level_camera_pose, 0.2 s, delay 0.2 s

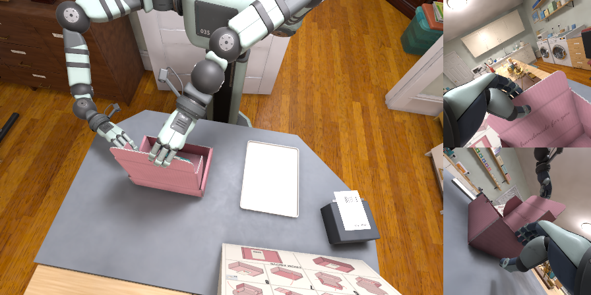R -264 710 364, 52 73 -44, 56 -68 -47, 53, tips 13 8 104, 18 76 105, 3 70 105, -11 71 102. L -122 487 245, -47 86 -19, 18 30 94, 27, tips 13 -20 104, 18 -60 105, 3 -59 105, -11 -60 102. Base. Camera 765, 4 88 47, 100 -5 0
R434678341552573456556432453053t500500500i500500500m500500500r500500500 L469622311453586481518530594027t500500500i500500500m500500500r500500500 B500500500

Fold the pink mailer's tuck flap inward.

R434679341551574457557433452037i500484500 L469623311453586481518530594014t500493500i500507500m500509500r500510500
